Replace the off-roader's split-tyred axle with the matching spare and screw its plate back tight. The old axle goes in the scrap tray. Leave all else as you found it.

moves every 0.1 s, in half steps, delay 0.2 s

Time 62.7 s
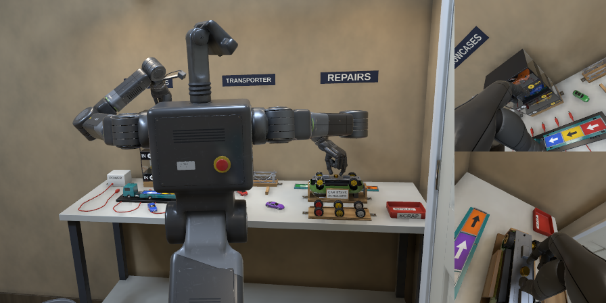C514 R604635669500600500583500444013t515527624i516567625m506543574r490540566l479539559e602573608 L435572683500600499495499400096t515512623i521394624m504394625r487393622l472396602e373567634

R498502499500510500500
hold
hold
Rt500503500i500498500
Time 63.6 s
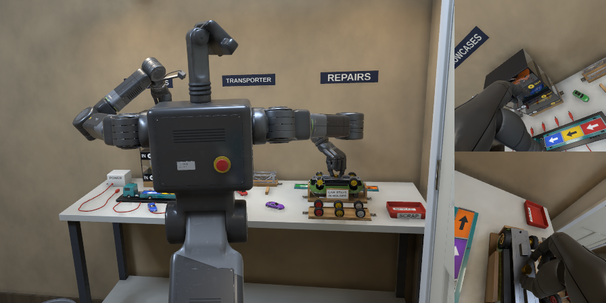C514 R603637669500600500576500435006t516532625i516563625m506543574r490540566l479539559e600575611 L435572683500600499495499400096t515512623i521394624m504394625r487393622l472396602e373567633

R500498500502432501500t500506498i501493498m500500498r500500499l500500499
R500498500502402501500t501511496i502489496m500500497r500500497l501500497e539476441
R499496497502386501500t501511496i502488496m500500497
R499496497500382500500t501512496m500500497r500500497l501501497
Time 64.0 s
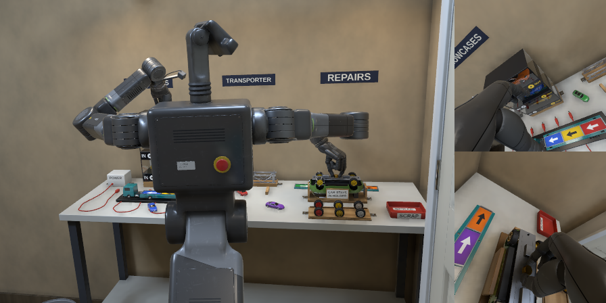C514 R604637669500600500592500462004t515533624i515562625m506543573r490540565l479539559e602574607 L435572683500600499495499400096t515512623i521394624m504394625r487393622l472396602e373567634

R498496499500380500500m500500497r500500497l500500498
R498496499500380500500m500500497l500500498
R499496497502382501500m500500497r500500497l500500498
R499496497502384501500
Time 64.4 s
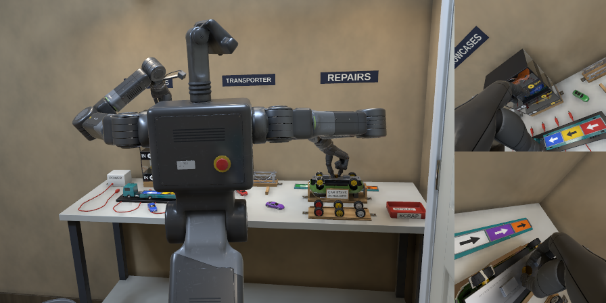C514 R603637669500600499587501550004t515533624i516561625m507544569r491540561l479539555e612568586 L435572683500600499495499400096t515512623i521394624m504394625r487393622l472396602e373566633

R498496499502396501500m500500497r500501497l500501498
R498496499502410501500
R498496499502420501500m500500497l500501498
R500496500502426501500t502512497r499501499
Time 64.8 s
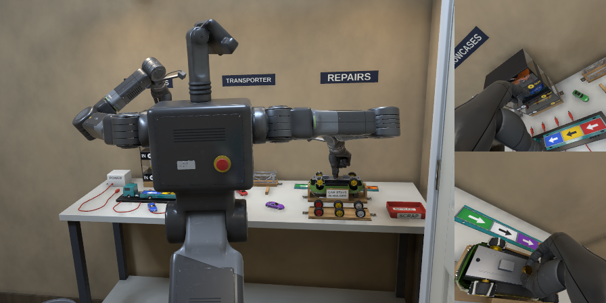C514 R603637669500600499539501592004t515533624i516561625m507544566r491540558l479540553e615566575 L436572683500600499495499400096t515512623i521394624m504394625r487393622l472396602e373566633

R500496500502430501500
R500496500500434500500m500501499r499501499l500501499
R500498500501434498500
R497498501500430500500
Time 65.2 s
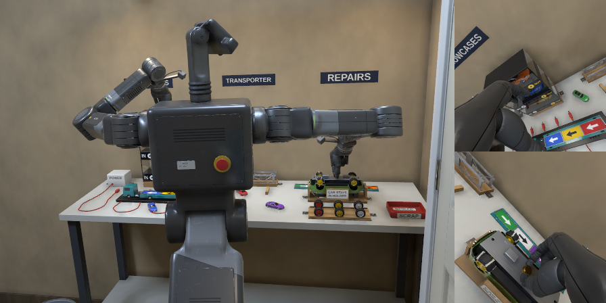C514 R603637669500600499490501600004t516533624i516561625m507544564r490541557l478541551e616565571 L435572683500600499495499400096t515512623i521394624m504394625r487393622l472396602e373566633

R497498501502428501500r500502499e495504533
R497496501502422501500
R498496499500408500500
R498498499500392500500
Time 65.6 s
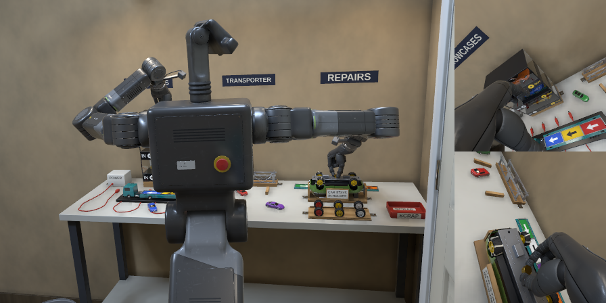C514 R604637669500600500446500584004t516533624i516561625m507545563r490543556l478542551e615566576 L435572683500600499495499400096t515512623i521394624m504394625r487393622l472396602e373566633

R497498501500384500500
R496498500500380500500
R496498498498378499500
R496496498498390499500t499512496
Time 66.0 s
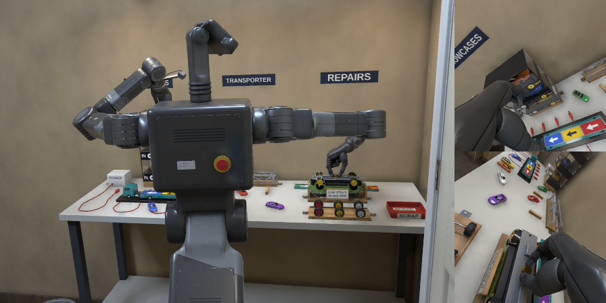C514 R604637669500600501404500528004t517534624i516561625m507545563r490543555l478542550e611570591 L436572683500600500495500400096t515512623i521394624m504394625r487393622l472396602e373566633

R496496498498430499500
R496496498498470499500
hold
hold
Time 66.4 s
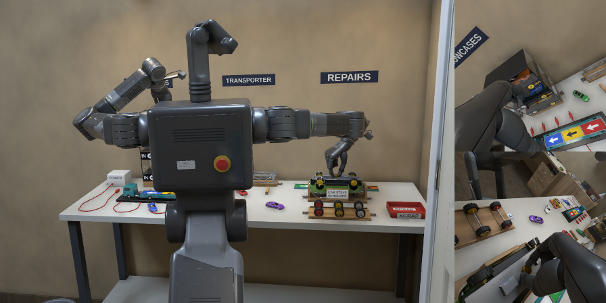C514 R604637669499600501405499468004t517534624i516561625m507545563r490543555l478542550e600573611 L435572683500600499495499400096t515512623i521394624m504394625r487393622l472396602e373566633

Rt499511497
Rt500505499i501495499
Rt501500500i500501500
Rt501499500
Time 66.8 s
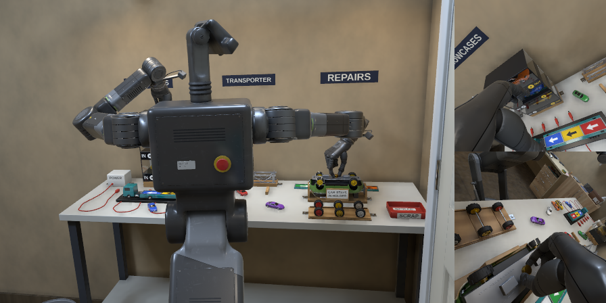C514 R604637669499600500406499467004t516534624i516561625m507545563r490543555l478542550e599574612 L436572683500600499495499400096t515512623i521394624m504394625r487393622l472396602e373566633

Rt500499500i500502500
Rt500498500i500502500
Rt500497500i500503500
Rt499493500i500505500m500499504r500499502l500499501
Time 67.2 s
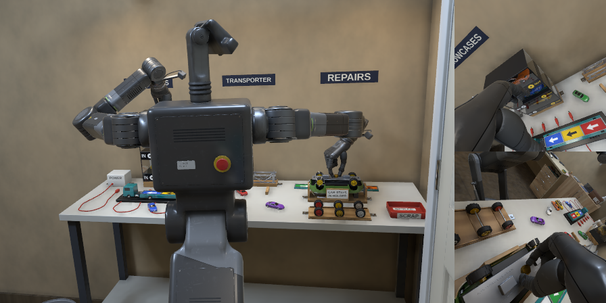C514 R603637669500600500406500467007t517532625i516563625m507545563r490543555l478542550e599574612 L435572683500600499495499400096t515512623i521394624m504394625r487393622l472396602e373566633

Rt498494500i499504500m500498507r500498506l501498505
Rm500498507r500498504l500498504
Rm499500506r500499507l501499506
Rr500499505
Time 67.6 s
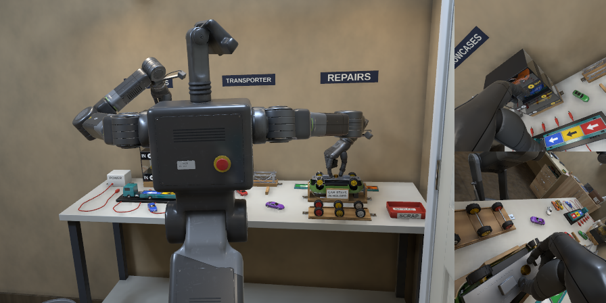C514 R603637669500600500406500467016t515525625i515569625m507543569r490541560l478540554e599574612 L435572683500600499495499400096t515512623i521394624m504394625r487393622l472396602e373566633

Rm500500502r500499505l501499504
Rm500501502r500500502l500500502
Rr500500501l500500501
R499486497
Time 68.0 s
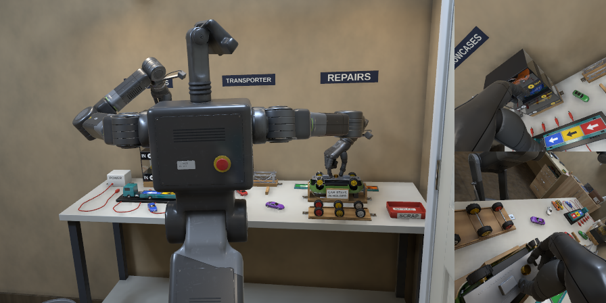C514 R603637669500600500406500467017t515525625i515569625m506543573r490540566l479539559e599574612 L435572683500600499495499400096t515512623i521394624m504394625r487393622l472396602e373566633

R501468498
R506464496501510498500e514478489
R513476495500524500500
R521488492500534500500
R526496492500540500500
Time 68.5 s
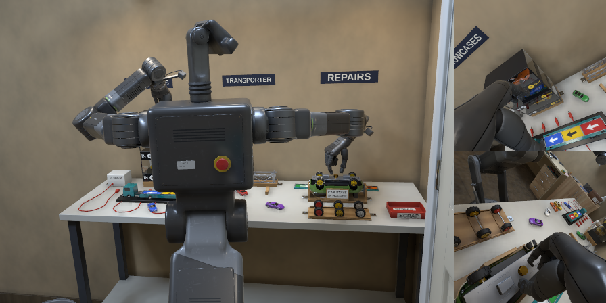C514 R605633669500600500404500471017t515525625i515569625m506544574r490540566l479539559e601570610 L435572683500600499495499400096t515512623i521394624m504394625r487393622l472396602e373566633

R526498492500540500500
R526498492500540500500
R523498493500538500500
R520504494501534498500
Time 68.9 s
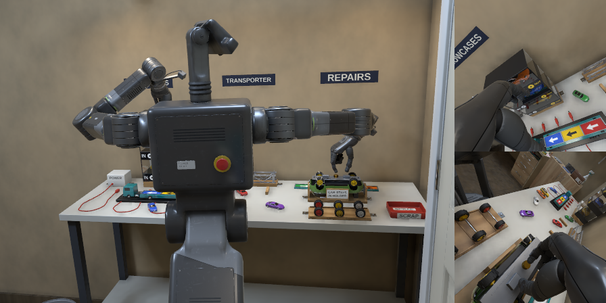C514 R610632668500600499400500497017t515525625i515569625m506544574r490540566l479539559e605571604 L436572683500600499495499400096t515512623i521394624m504394625r487393622l472396602e373566633

R516516494501526498500
R508526497
R501524498
R498512499
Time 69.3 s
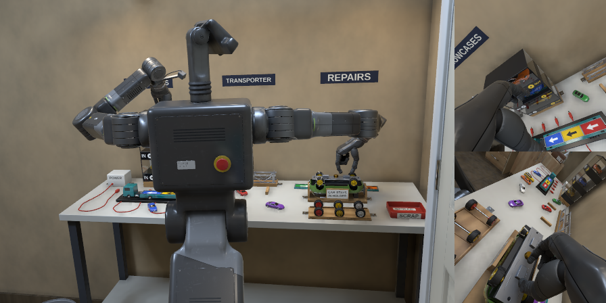C514 R614634667501600500401501517017t515525625i515569625m506544574r490540566l479539559e607571599 L435572683500600499495499400096t515512623i521394624m504394625r487393622l472396602e373566633

R496502498
hold
hold
hold
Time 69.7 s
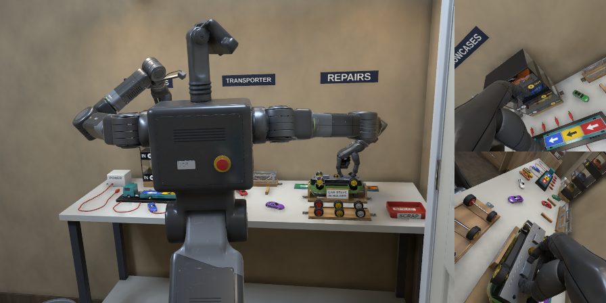C514 R614637667501600500402501518017t515525625i515569625m506544574r490540566l479539559e607572600 L435572683500600499495499400096t515512623i521394624m504394625r487393622l472396602e373566633

Rt500501500
R498498499501500503500t500506500i500496500
R496498498502500505500
Ri500496500
Rt500503499
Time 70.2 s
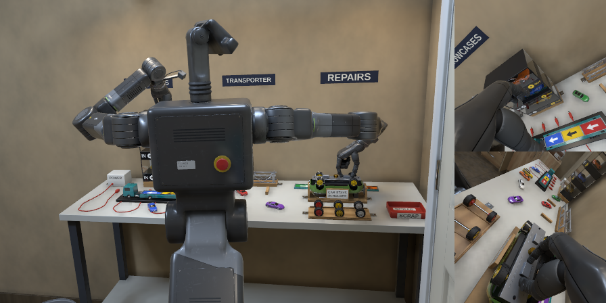C514 R614637667499600500402499518013t515528625i515567625m506544574r490540566l479539559e606573600 L435572683500600499495499400096t515512623i521394624m504394625r487393622l472396602e373566633

Rt501509497i501492498m500500498r500500498l500500498
Rt501515495i502486495m500500497r500500497l501500497
Ri502485495m500500497r500500497
Rt501515496i502485496m500500497r500500497l501501497
Rm500500497r500500497
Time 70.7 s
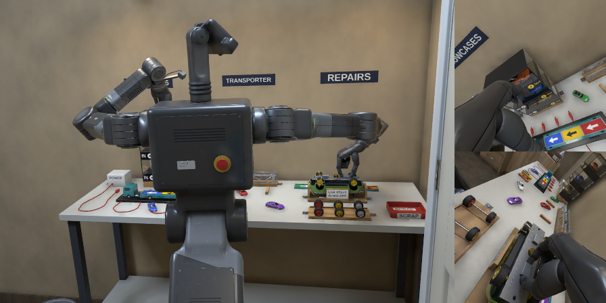C514 R614637667498600500402498518010t515530624i515566625m506544572r490540564l479539557e606573600 L436572683500600499495499400096t515512623i521394624m504394625r487393622l472396602e373566633

Rm500500497r500500497l500500498
Rm500500497r500500497l500500498
R498496499
R498494499m500500497r500501497l500501498
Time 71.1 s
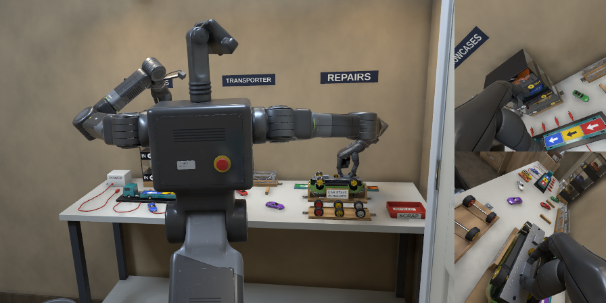C514 R614637667498600500402498518010t515530624i515565625m506544568r490540560l479540554e606573600 L435572683500600499495499400096t515512623i521394624m504394625r487393622l472396602e373566633

R498490499
R499486497m500500497l500501498
R499484497
R496484498m500501498r499501499l500501499
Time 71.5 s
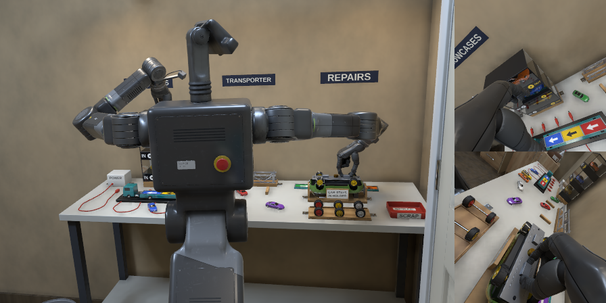C514 R614636667498600500402498518010t515530624i515566625m506544564r490541557l478541552e607573600 L436572683500600499495499400096t515512623i521394624m504394625r487393622l472396602e373566633

R496486498
hold
R499494497r500502499
hold
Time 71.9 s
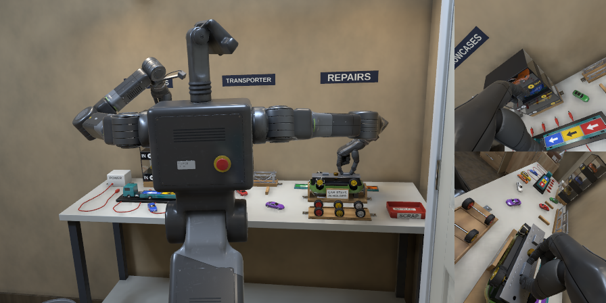C514 R614634667498600501402498518010t515530624i515566625m506545563r490542556l478542551e607572599 L435572683500600499495499400096t515512623i521394624m504394625r487393622l472396602e373566633

hold
R496474498
R490456493e511478485
R464458478e524472454
R435478460
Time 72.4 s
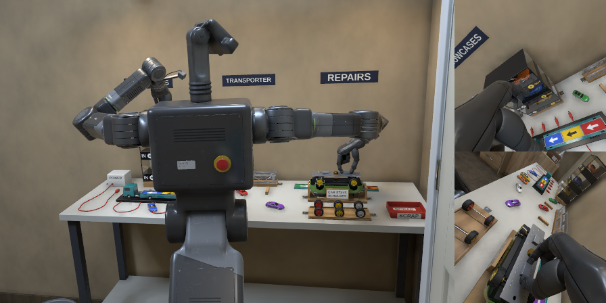C514 R614632667498600500402498518010t515530624i515566625m506545562r490543555l478542551e607571599 L436572683500600499495499400096t515512623i521394624m504394625r487393622l472396602e373566633

R414490448499500502500
R408494446
R406496447
R405496448
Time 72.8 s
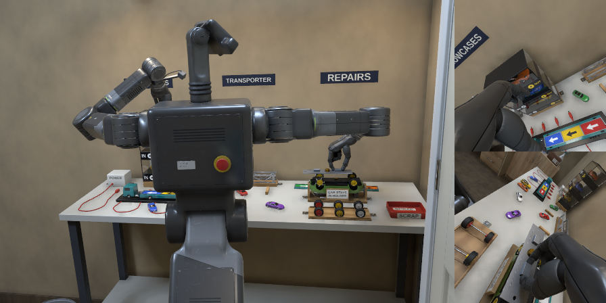C514 R601628660498600500402498518010t515530624i515566625m506545562r490543555l478542551e612567587 L435572683500600499495499400096t515512623i521394624m504394625r487393622l472396602e373566633

R405496448
R404496446
R405496444
R408496447
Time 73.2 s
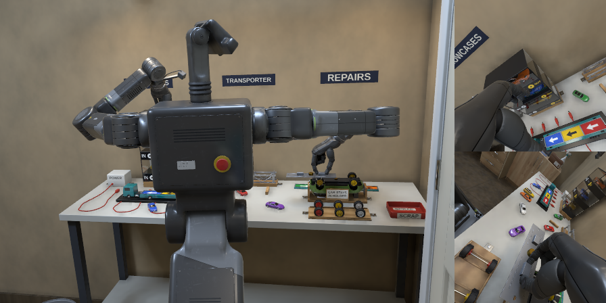C514 R583628650498600500402498518010t515530624i515566625m506545562r490543555l478542551e615565575 L435572683500600499495499400096t515512623i521394624m504394625r487393622l472396602e373566633

R408496447499500502500
R406498447
R406500447
R409508448
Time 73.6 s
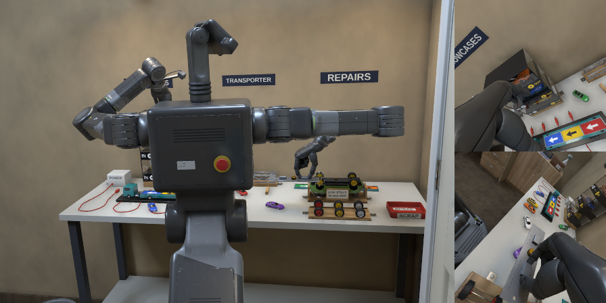C514 R565627639498600500402498518010t515530624i515566625m506545562r490543555l478542551e616563568 L435572683500600499495499400096t515512623i521394624m504394625r487393622l472396602e373566633

R423534457
R442562468
R467586482499500502500
R486594491
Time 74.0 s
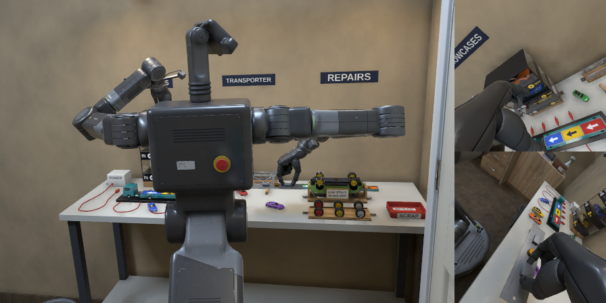C514 R547634629498600500402498518010t515530624i515566625m506545562r490543555l478542551e616565569 L435572683500600499495499400096t515512623i521394624m504394625r487393622l472396602e373566633

R496594498e495522533
R500582500
R500562500
R499546497
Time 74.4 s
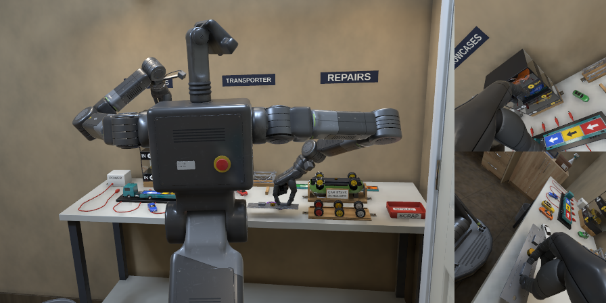C514 R545651628497600499402497518010t515530624i515566625m506545562r490543555l478542551e615568573 L435572683500600499495499400096t515512623i521394624m504394625r487393622l472396602e373566633

R500522500
R500506500
hold
hold
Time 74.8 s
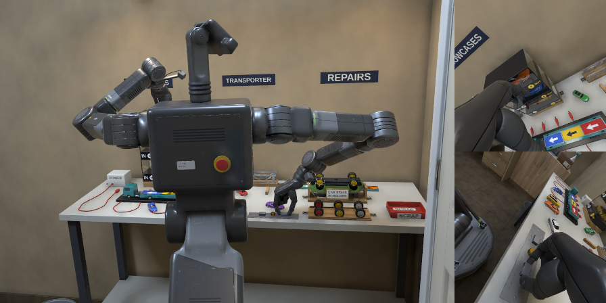C514 R546659628497600499402497518010t515530624i515566625m506545562r490543555l478542551e614571577 L435572683500600499495499400096t515512623i521394624m504394625r487393622l472396602e373566633

R498498499t500507498i501492498
Rt499500500i500499500
Rt500499500i500501500
Rt500499500i500502500
Rt500498500i500502500
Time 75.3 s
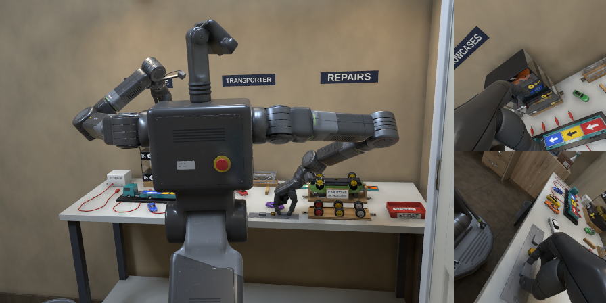C514 R546659628497600500402497518013t515528624i515567626m506545562r490543555l478542551e614571577 L435572683500600499495499400096t515512623i521394624m504394625r487393622l472396602e373566633

Ri500502500
hold
Rt500498500m500499505r500499502l500499501
Rm500498507r500498506l501498505
Rm500499509r500498504l500498504
R500488500m500500505r500499507l501499506
